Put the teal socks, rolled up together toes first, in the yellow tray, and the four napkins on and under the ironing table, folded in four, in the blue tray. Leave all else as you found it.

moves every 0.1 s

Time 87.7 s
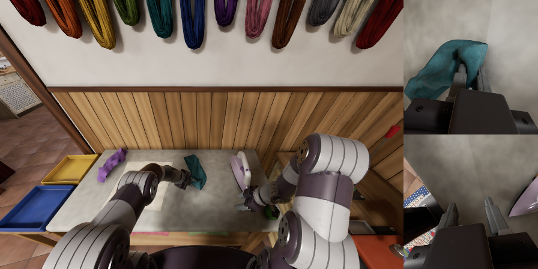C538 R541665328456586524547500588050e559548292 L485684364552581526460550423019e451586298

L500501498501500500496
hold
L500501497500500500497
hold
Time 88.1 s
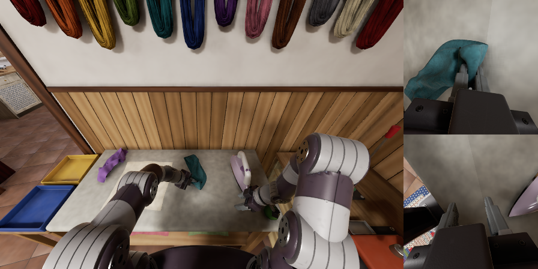C538 R541665328456586524547500588050e559548292 L485685364552581526460550423014e451586298

L501501498
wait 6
L501501498
hold
hold
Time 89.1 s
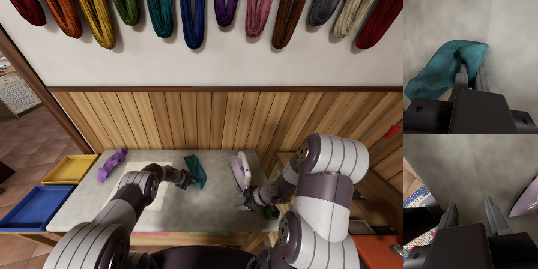C538 R541665328456586524547500588050e559548292 L485685364552581526460550424014e451586298

L500501497500500499496
hold
hold
hold
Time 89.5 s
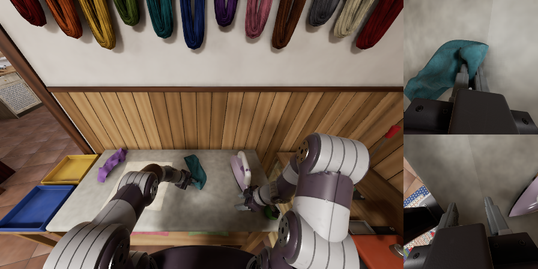C538 R541665328456586524547500588050e559548292 L485685364552581526460550423013e451587298

L501501498500501500497
L500501498500501500497
L500501497500500500497
L500501497500500500497
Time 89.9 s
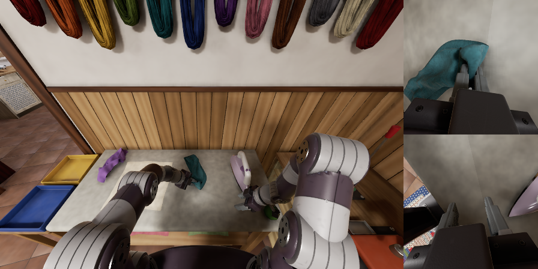C538 R541665328456586524547500588050e559548292 L485685364552581526461550423012e451587298

L501501497500501501497
hold
L500501497500500500497
hold
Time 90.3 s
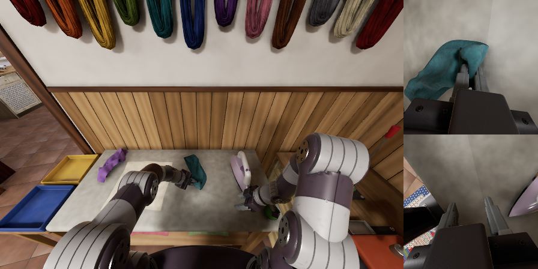C538 R541665328456586524547500588050e559548292 L485685364552581526460550423012e451587298

hold
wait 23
R501501498 L501501497
R502501498 L503501497 B500502500
R503501498 L504501497 B500504500
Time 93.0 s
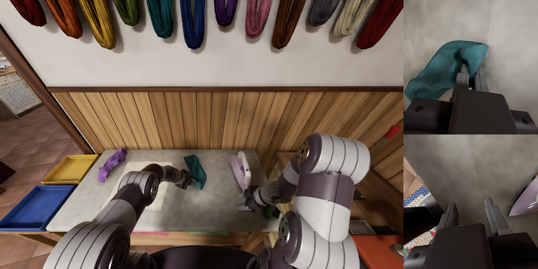C538 R541665328456586524547500588050e559548292 L485685364552581526460550424012e451587298

R503501498 L504501497 B500505500
R504501498 L505501497 B500505500
R506502498 L507501497 B500506500
R508502498 L509501497 B500508500
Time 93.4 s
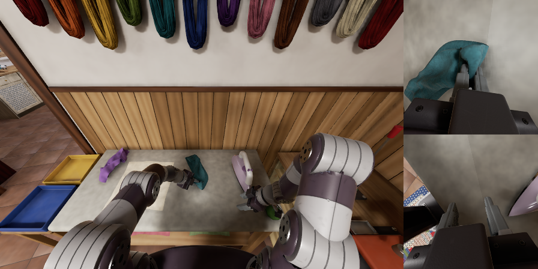C538 R544665328456586524547500588050e561549292 L488685364552581526460550424012e453587298

R509501498 L510501497 B500510500
R509501498 L510501497 B500510500
R509501498 L511501497 B500511500
R512501498 L512501497 B500512500
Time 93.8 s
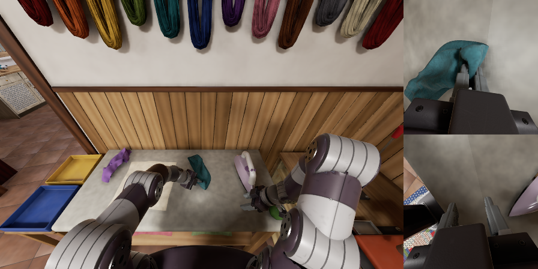C538 R549665328455586524547500588050e564549292 L493685364552581526460550424012e455587298

R513501499 L513501497 B500513500
R513501499 L514501497 B500514500
R513501498 L515501497 B501514500
R514501498 L515501497 B501515500
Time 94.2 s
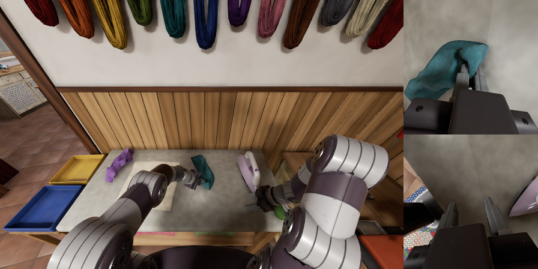C538 R555665328455586524547500588050e568549291 L499685364552581526460550424012e458587298

R515502498 L516501497 B500515500
R515502498 L517501497 B500516500
R516501498 L517500497 B500516501
R516501498 L517501497 B500517501
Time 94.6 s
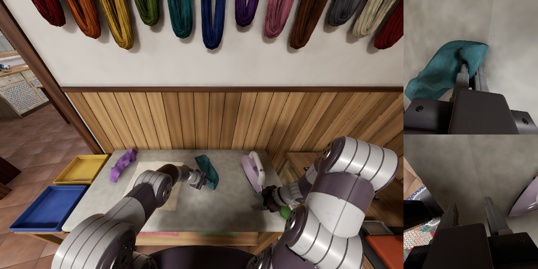C538 R562665328455586524547500588050e572550291 L506685364552581526460550424012e462588299

R516501499 L517501497 B500517500
R516501498 L517501497 B500517500
R516501498 L517501497 B500517500
R516501498 L517501497 B500517500
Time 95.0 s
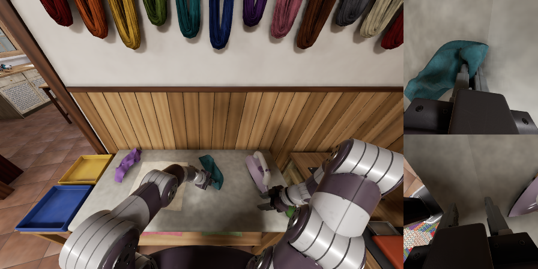C538 R569665328455586524547500588050e576551290 L513685364552582526459550424012e465588299

R516501498 L517501497 B501517500
R516501499 L517501497 B501517500
R515501499 L516501497 B500516500
R515501499 L516500497 B500516500
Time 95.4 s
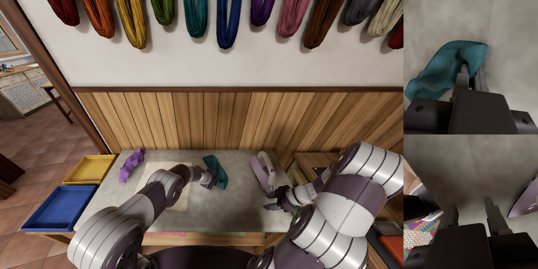C538 R575665328456586524547500588050e579553289 L520685363552582526459550424012e469589299

R515500497 L515501496 B500515500
R514500498 L515501497 B500515500
R513501499 L513501498500500499497 B500514500
R512501499 L513501497 B500513500
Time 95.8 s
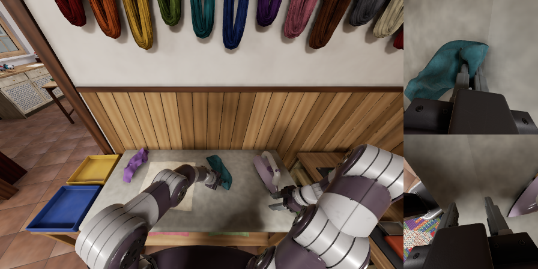C538 R583665327456586524547500588050e583554288 L527685364552581526460550424012e473590300

R511501498 L512501497 B500512500
R511501498 L511501497 B500512500
R509501498 L510501497 B500511500
R508500498 L509501497 B500510500
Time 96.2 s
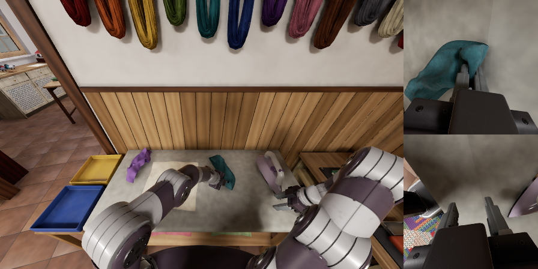C538 R587665327456586524547500588050e585555288 L531685363552581526460550424012e475590301

R508500498 L508501497 B500508501
R507501499 L507501497 B500507501
R505501499 L505501497 B500506500
R504501498 L504501497 B500505499
